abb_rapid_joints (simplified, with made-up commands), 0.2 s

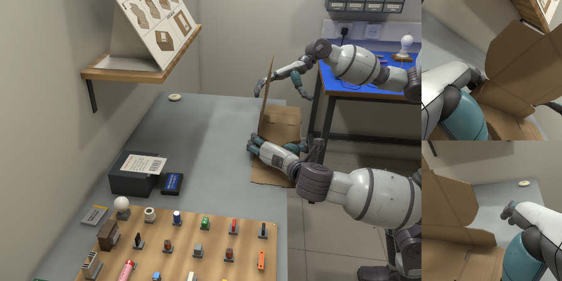R joints 10 22 6 121 52 -66 24, 558 -205 861, 3 67 -74, 100 -6 -1, 119, tips 21 -44 130, 30 159 131, 5 160 132. L joints 13 14 -1 103 85 -57 9, 572 74 847, -11 -96 -24, -99 11 1, 119, tips 21 21 147, 31 -139 148, 7 -137 150. Torso joints 513. Base. Camera 626 1035 1467, 14 -82 -55, -99 -17 -1
T_ROB_R: MoveAbsJ [9.5,21.6,6.4,120.5,51.9,-66.4,23.8], v10, fine, tool0;
T_ROB_R: g_MoveTo 119.0;
T_ROB_R: Set_thumb [21.1,-44.3,130.4];
T_ROB_R: Set_index [29.7,159.4,130.7];
T_ROB_R: Set_middle [5.5,159.9,131.5];
T_ROB_L: MoveAbsJ [13.2,14.5,-1.2,103.2,85.4,-57.1,8.7], v10, fine, tool0;
T_ROB_L: g_MoveTo 119.0;
T_ROB_L: Set_thumb [21.5,20.9,146.8];
T_ROB_L: Set_index [31.2,-138.7,147.7];
T_ROB_L: Set_middle [6.9,-137.2,150.3];
Set_torso [513.2];
Set_base [0.0,0.0,0.0];

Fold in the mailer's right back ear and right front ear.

T_ROB_R: MoveAbsJ [8.6,20.7,5.7,119.6,51.0,-64.6,22.7], v100, fine, tool0;
T_ROB_R: Set_thumb [21.3,-44.7,130.0];
T_ROB_R: Set_index [29.6,159.6,130.5];
T_ROB_R: Set_middle [5.5,160.5,131.0];
T_ROB_L: MoveAbsJ [13.3,14.5,-1.3,102.9,85.6,-57.3,8.6], v20, fine, tool0;
T_ROB_L: Set_thumb [18.4,16.5,147.8];
T_ROB_L: Set_index [29.5,-132.9,150.0];
T_ROB_L: Set_middle [6.3,-132.9,151.3];
